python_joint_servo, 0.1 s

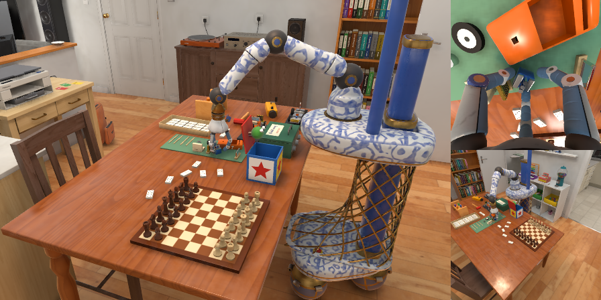R joints -12 60 11 80 -15 41 -109, 579 180 31, 1 0 -100, -75 66 0, 44, tips 0 -29 147, 26 15 147, -26 15 147. Torso joints 557. Base. Camera 59 1514 760, 30 -84 -46, -94 -34 0
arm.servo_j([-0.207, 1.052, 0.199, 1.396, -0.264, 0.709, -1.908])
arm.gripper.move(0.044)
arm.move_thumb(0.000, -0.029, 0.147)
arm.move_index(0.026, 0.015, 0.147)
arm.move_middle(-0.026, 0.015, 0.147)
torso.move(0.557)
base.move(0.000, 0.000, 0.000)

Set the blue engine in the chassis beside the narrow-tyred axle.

arm.gripper.move(0.026)
arm.move_thumb(0.000, -0.023, 0.146)
arm.move_index(0.019, 0.011, 0.146)
arm.move_middle(-0.019, 0.011, 0.146)
